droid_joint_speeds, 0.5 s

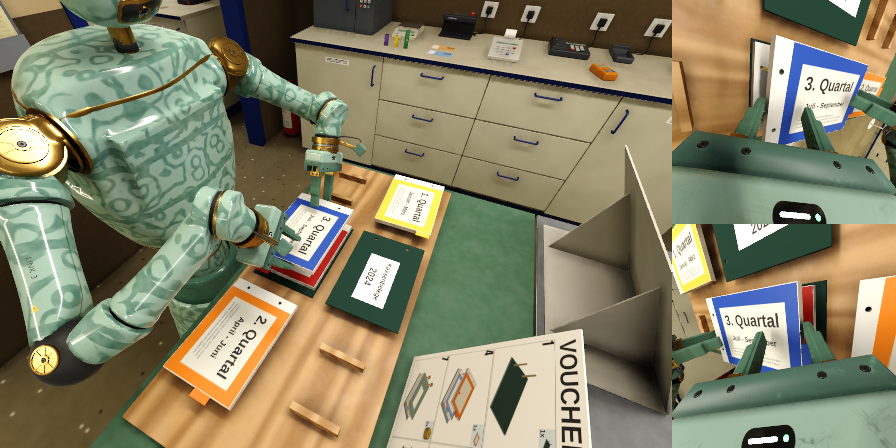R joints 55 36 -48 125 96 -104 99, 442 -71 98, 23 48 -85, 12 -88 -47, 52. L joints 51 41 -42 126 105 -105 96, 425 106 96, 14 -50 -85, -8 -86 50, 52. Torso joints 300. Base. Camera 702 -407 609, -29 63 -72, 90 43 2

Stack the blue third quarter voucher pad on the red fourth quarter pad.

[-0.04, 0.00, 0.00, -0.01, -0.04, 0.03, -0.03, 0.54, -0.04, 0.00, 0.00, 0.00, -0.04, 0.02, -0.03, 0.55, 0.000, 0.000, 0.000, 0.000]
